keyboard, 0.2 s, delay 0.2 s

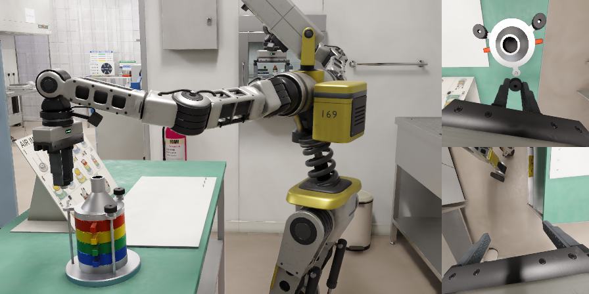R 200 124 1818, 0 100 0, -100 0 -7, 110. L -350 276 961, 1 100 0, -30 1 -95, 24. Base. Camera 496, 0 21 98, 100 1 0

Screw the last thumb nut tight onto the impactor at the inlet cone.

L> d1 f4 x11
